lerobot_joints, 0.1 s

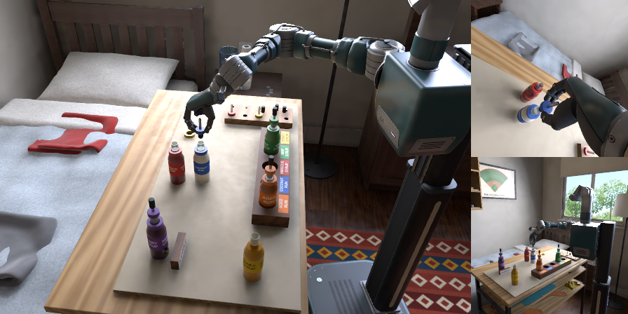R joints 82 48 -81 105 49 -87 77, 599 -176 222, 0 0 -100, 93 -36 0, 23, tips 15 27 124, 24 65 125, 6 65 125, -10 42 56, -22 42 51. Torso joints 718. Base. Camera 630 845 934, -11 -77 -63, -99 13 2
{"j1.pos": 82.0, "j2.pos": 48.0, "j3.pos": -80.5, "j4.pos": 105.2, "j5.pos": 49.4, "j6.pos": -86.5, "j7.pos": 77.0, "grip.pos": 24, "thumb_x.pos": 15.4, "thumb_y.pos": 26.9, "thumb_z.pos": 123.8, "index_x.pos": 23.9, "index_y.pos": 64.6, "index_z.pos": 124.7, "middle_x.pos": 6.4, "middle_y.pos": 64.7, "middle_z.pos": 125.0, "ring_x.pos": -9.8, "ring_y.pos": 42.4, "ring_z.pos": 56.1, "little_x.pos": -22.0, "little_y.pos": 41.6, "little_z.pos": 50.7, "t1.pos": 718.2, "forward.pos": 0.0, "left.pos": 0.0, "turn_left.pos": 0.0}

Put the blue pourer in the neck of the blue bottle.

{"j1.pos": 81.8, "j2.pos": 47.9, "j3.pos": -80.6, "j4.pos": 105.1, "j5.pos": 49.3, "j6.pos": -86.4, "j7.pos": 77.1, "grip.pos": 8, "thumb_x.pos": 15.5, "thumb_y.pos": 38.4, "thumb_z.pos": 121.5, "index_x.pos": 23.0, "index_y.pos": 59.1, "index_z.pos": 123.2, "middle_x.pos": 6.2, "middle_y.pos": 57.1, "middle_z.pos": 122.1, "ring_x.pos": -10.0, "ring_y.pos": 41.9, "ring_z.pos": 56.7, "little_x.pos": -21.7, "little_y.pos": 41.6, "little_z.pos": 50.7, "t1.pos": 718.2, "forward.pos": 0.2, "left.pos": 0.1, "turn_left.pos": 0.0}
